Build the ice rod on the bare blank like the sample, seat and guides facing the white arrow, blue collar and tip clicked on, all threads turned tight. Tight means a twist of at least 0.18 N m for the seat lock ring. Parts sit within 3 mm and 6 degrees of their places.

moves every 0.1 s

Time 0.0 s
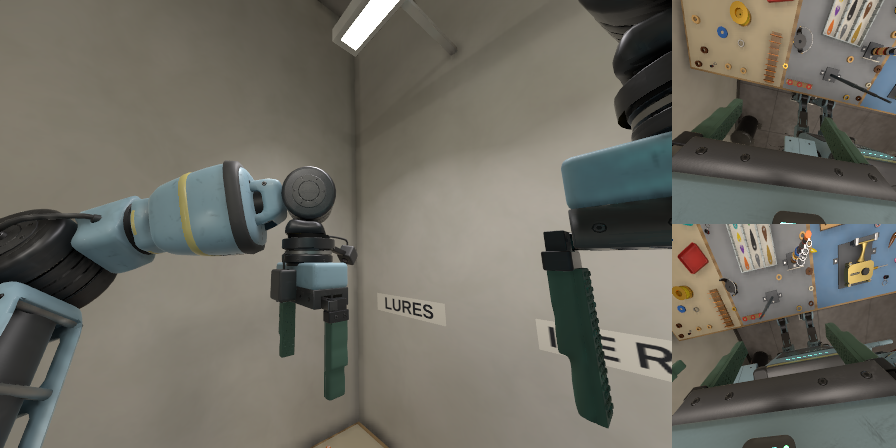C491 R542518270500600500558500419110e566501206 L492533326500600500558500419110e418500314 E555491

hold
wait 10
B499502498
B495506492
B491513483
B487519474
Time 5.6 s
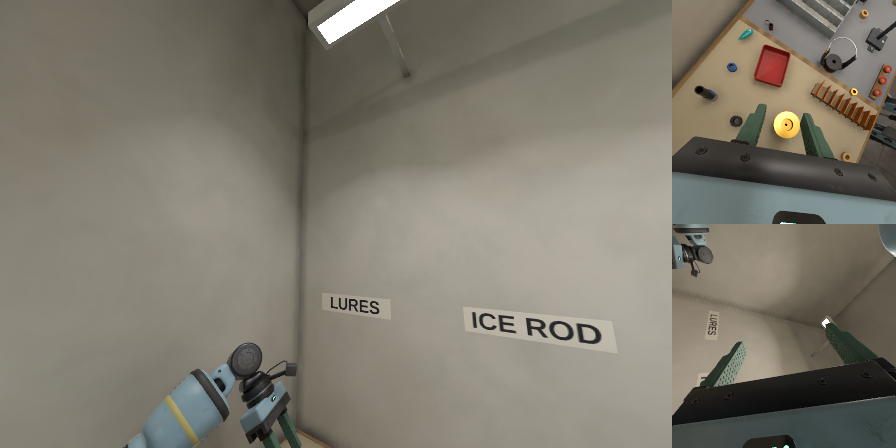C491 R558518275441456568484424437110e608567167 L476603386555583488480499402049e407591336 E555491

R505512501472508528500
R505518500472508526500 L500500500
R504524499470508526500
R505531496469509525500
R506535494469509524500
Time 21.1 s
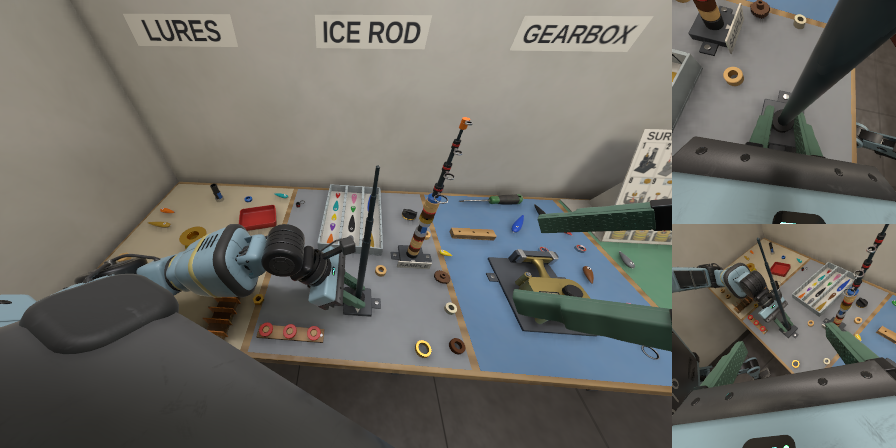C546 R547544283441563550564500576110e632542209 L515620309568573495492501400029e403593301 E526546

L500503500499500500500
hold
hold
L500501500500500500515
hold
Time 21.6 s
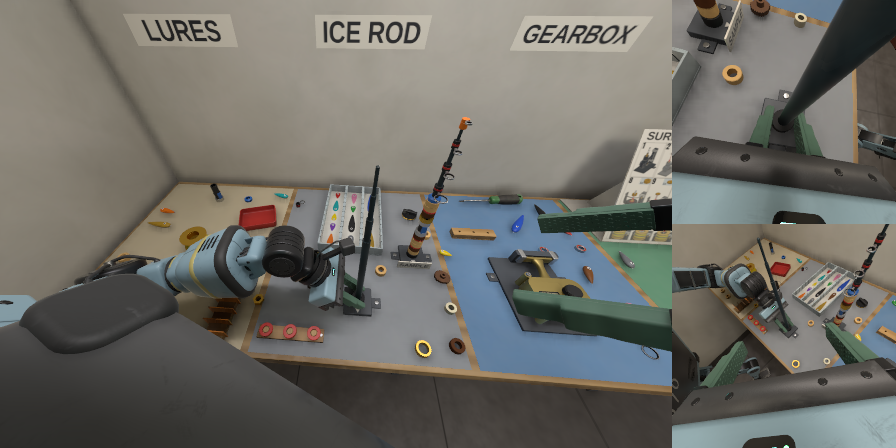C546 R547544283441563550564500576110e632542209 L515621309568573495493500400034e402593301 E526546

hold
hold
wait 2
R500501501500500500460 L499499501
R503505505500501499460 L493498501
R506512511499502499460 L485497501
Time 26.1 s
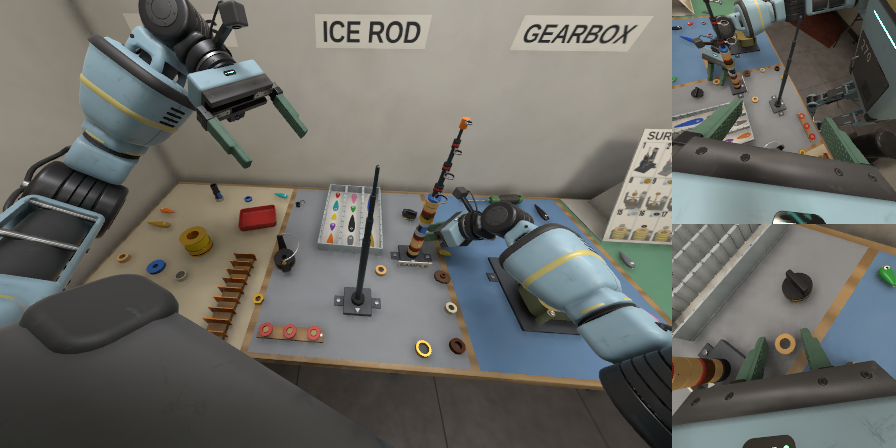C546 R563621362455573551576500565046e591572257 L478544336563563455441500419110e400556319 E526546

hold
hold
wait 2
R500500500500500500496
R500499500
R500492500e505494499
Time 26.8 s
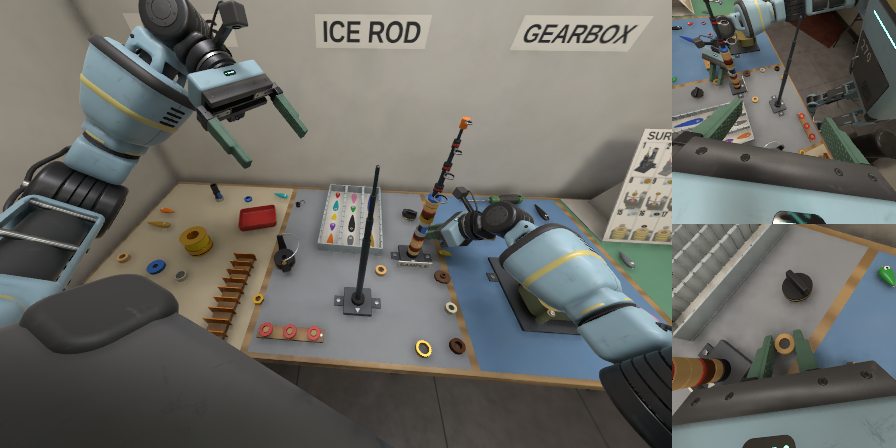C546 R563621362455573551576500565027e591572257 L478544336563563454441500419110e400556319 E526546

R501483499e509490498
R502470492500497500500e518487493
R504459484500494500500
R506455475500492500500
R507454469500490501500
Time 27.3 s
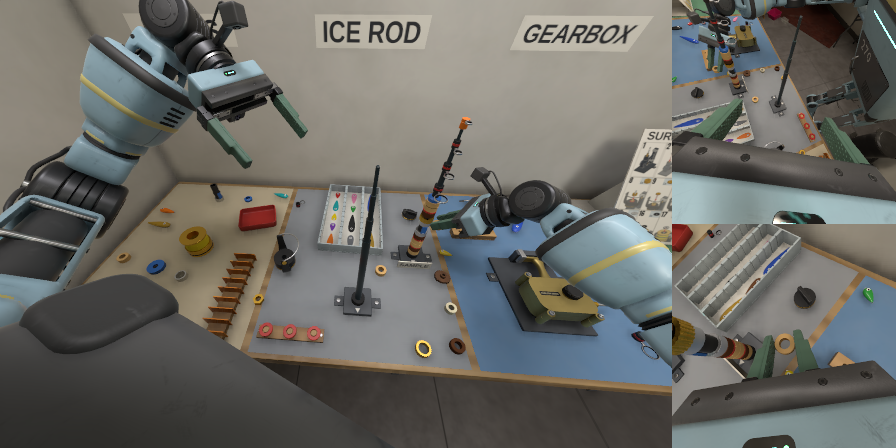C546 R565602354451573548570500572027e601565252 L478544336563563454441500419110e400556319 E526546

R506457464500489501500
R504457463500488500500e527484478
R501458462500488500500e523483481
R498457462500488501500e520484482
R494458463499488501500e516484484
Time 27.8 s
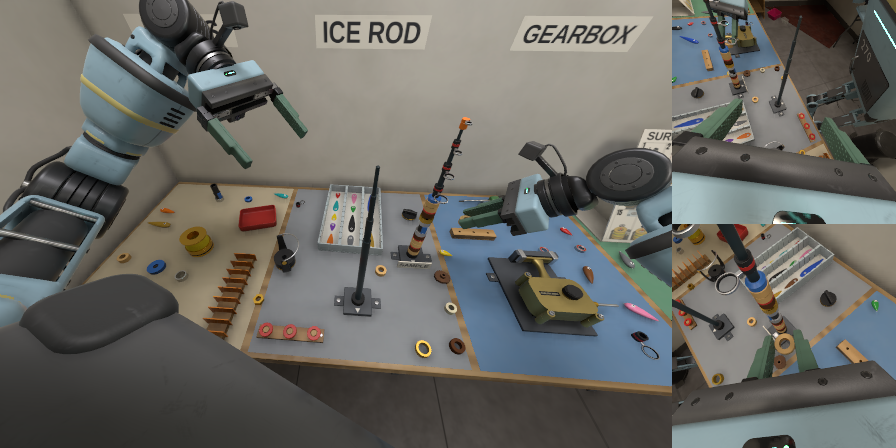C546 R567580334442573537554500584027e615557241 L478544336563563454441500419110e400556319 E526546

R489457464499488500500
R483456468500489500500
R477457470500489501500
R472458474500488501500
R468459478499488500500
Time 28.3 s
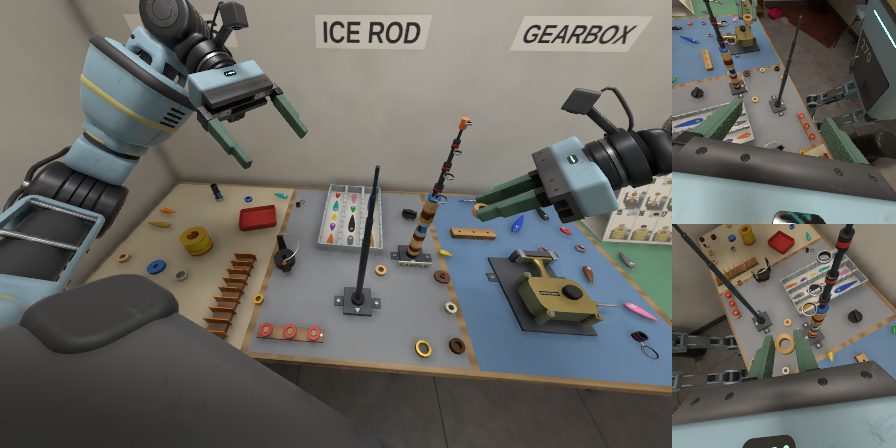C546 R555557318436573524535500594027e619549238 L478544336563563454441500419110e400556319 E526546

R464460482500489500500e491479514
R460462485500489501500e488479516
R459464488500489501500
R457466491500489500500
R455468493500489500500
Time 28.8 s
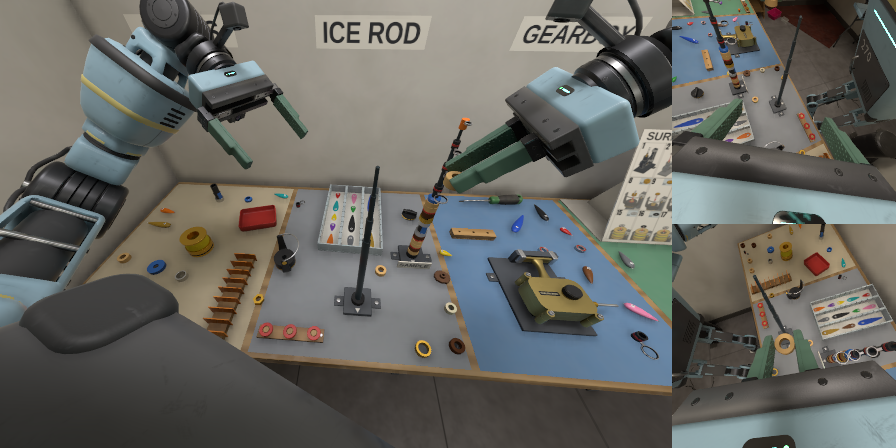C546 R534538311433573510515500599027e611538248 L478544336563563454441500419110e400556319 E526546

R453470495500489500500
R454473497500489501500
R457477498500489501500e467479522
R466487499500491500500
R476496500500494500500
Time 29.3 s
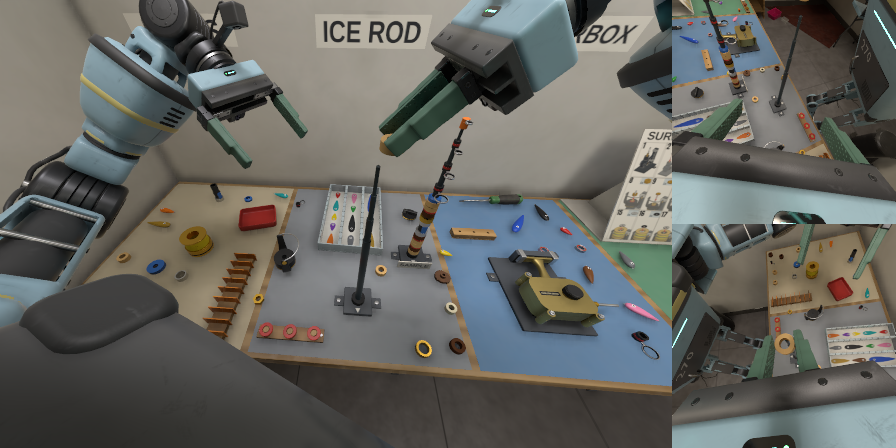C546 R512527309432573497496500600027e594528260 L478544336563563454441500419110e400556319 E526546

R488502500
R496504500
L500500500
R501501500
hold
hold
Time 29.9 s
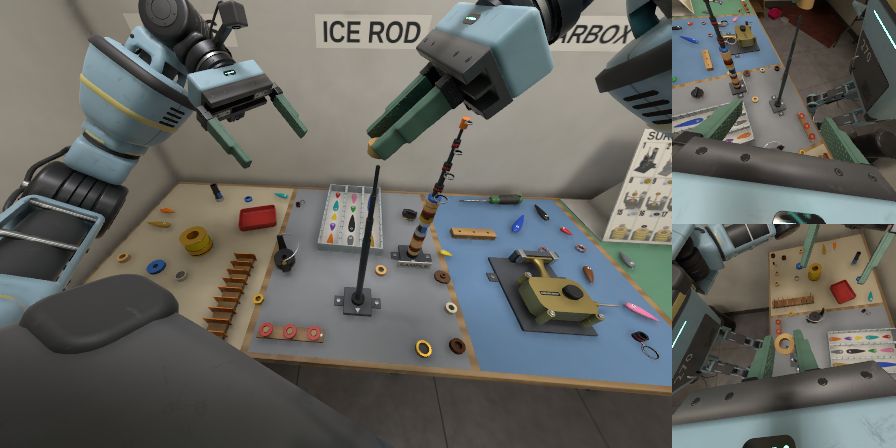C546 R510528309432573496495500600027e592528262 L478544336563563454441500419110e400556319 E526546

hold
R501503500
R502507500
R502511500
R501515500
R500524500
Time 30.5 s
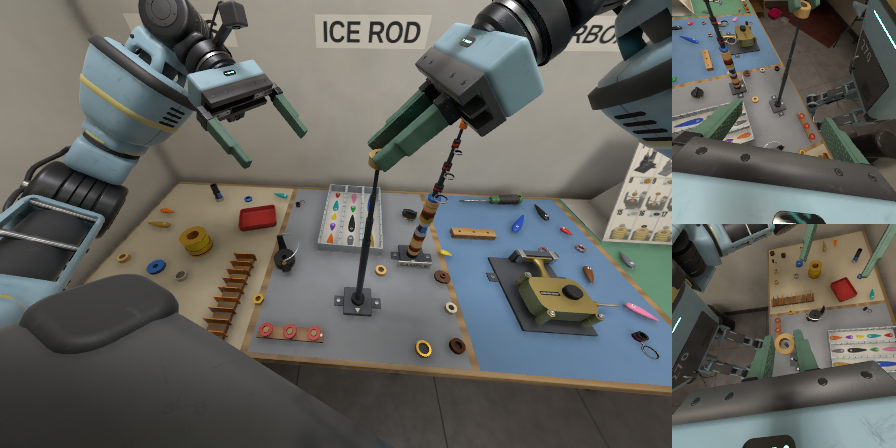C546 R511532309432573496495500600027e593532261 L478544336563563454441500419110e400556319 E526546

R500533500
R500541500e509524496
R500544500e509524495
R500544500e507525495
R500540500e506522495
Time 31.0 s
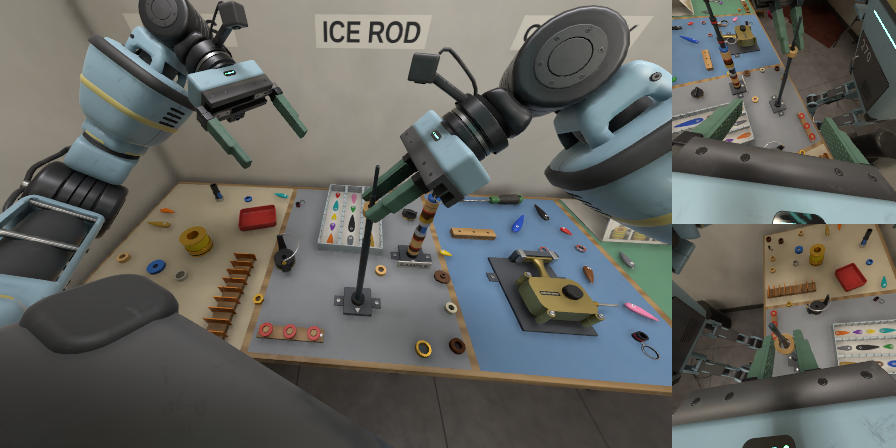C546 R511553309432573496495500600027e597544260 L478544336563563454441500419110e400556319 E526546

R500531500e504517496
R500523500
R500514500
R500507500
R500502500
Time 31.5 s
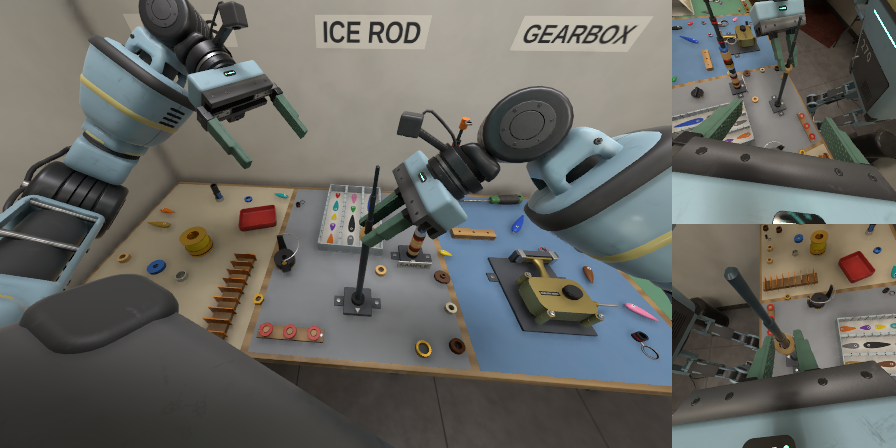C546 R511564309432573496495500600027e599551258 L478544336563563455441500419110e400556319 E526546

hold
hold
R500500500
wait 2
R500501500
R499502500
R499505500
R499508500
